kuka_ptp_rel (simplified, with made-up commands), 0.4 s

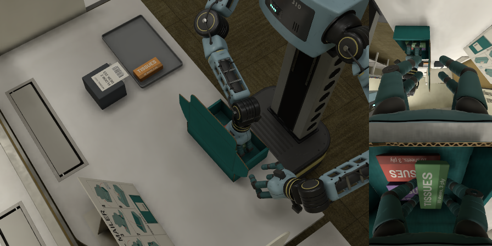R joints 57 -13 -89 64 50 -82 -14, 404 148 792, 14 1 -99, -7 100 0, 44, tips 19 -28 131, 19 32 131, -19 31 131, -19 -29 131. L joints 24 73 -24 90 119 -81 -172, 458 334 965, 9 -70 -71, 100 9 3, 32, tips 19 24 131, 19 -24 131, -19 -24 131, -19 24 131. Torso joints 711. Base. Camera 948 687 2316, -27 -41 -87, -82 57 -2

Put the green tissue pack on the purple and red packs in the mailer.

R: PTP_REL {A1 0.15, A2 0.06, A3 0.21, A4 0.17, A5 0.08, A6 -0.25, A7 -0.06}
R: GRIP(56.7)
R: SET_thumb({thumb_x 0.0, thumb_y -16.5, thumb_z 1.5})
R: SET_index({index_x 0.0, index_y 21.7, index_z 2.5})
R: SET_middle({middle_x 0.0, middle_y 21.7, middle_z 2.6})
R: SET_ring({ring_x 0.0, ring_y -21.9, ring_z 2.7})
L: PTP_REL {A1 0.05, A2 -0.04, A3 -0.01, A4 -0.06, A5 -0.03, A6 -0.05, A7 0.00}
L: GRIP(32.7)
